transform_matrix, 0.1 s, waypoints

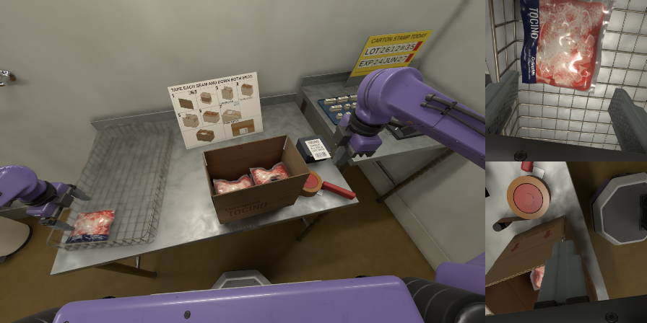R 402 -288 327, 0 0 -100, -100 0 0, 0. L 384 534 134, 0 -1 -100, 100 -6 0, 94. Base. Head -4 54. Camera 123 -4 733, 59 -4 -81, -7 -100 0
right matrix: 0.002 -1.000 -0.003 0.402 -1.000 -0.002 0.000 -0.288 0.000 0.003 -1.000 0.327; gripper: 0.000
left matrix: 0.059 0.998 -0.001 0.384 0.998 -0.059 -0.008 0.534 -0.008 -0.001 -1.000 0.134; gripper: 0.094
base: 0.000 0.000 0.000
head: -0.069 0.944

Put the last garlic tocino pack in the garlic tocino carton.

right matrix: -0.009 -1.000 -0.010 0.403 -1.000 0.009 0.004 -0.288 -0.004 0.010 -1.000 0.327
left matrix: 0.059 0.998 0.000 0.382 0.998 -0.059 0.000 0.545 0.000 0.000 -1.000 0.131
head: -0.061 0.940
